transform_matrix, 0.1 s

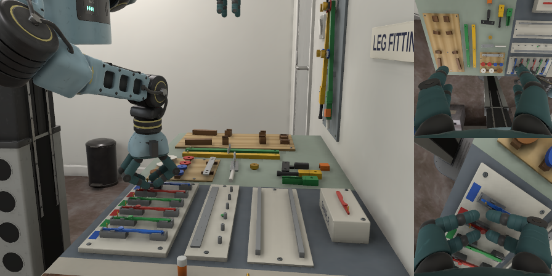R 277 -150 11, -4 8 -100, 86 51 0, 8, tips 19 -12 109, 19 12 109, -19 12 109, -19 -12 109. L 434 125 409, 0 0 -100, 0 -100 0, 112, tips 19 66 131, 19 -66 131, -19 -66 131, -19 66 131. Base. Camera 515 -957 316, -13 97 -23, 99 13 -1
right matrix: -0.510 0.859 -0.042 0.277 0.856 0.511 0.076 -0.150 0.087 0.003 -0.996 0.011; gripper: 0.008; thumb: 0.019 -0.012 0.109; index: 0.019 0.012 0.109; middle: -0.019 0.012 0.109; ring: -0.019 -0.012 0.109
left matrix: 1.000 0.000 -0.002 0.434 0.000 -1.000 0.001 0.125 -0.002 -0.001 -1.000 0.409; gripper: 0.112; thumb: 0.019 0.066 0.131; index: 0.019 -0.066 0.131; middle: -0.019 -0.066 0.131; ring: -0.019 0.066 0.131
base: 0.000 0.000 0.000

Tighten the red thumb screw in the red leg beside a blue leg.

right matrix: -0.890 0.450 -0.077 0.270 0.448 0.893 0.041 -0.159 0.088 0.002 -0.996 0.013; gripper: 0.007
left matrix: 1.000 0.000 -0.001 0.434 0.000 -1.000 0.002 0.125 -0.001 -0.002 -1.000 0.409
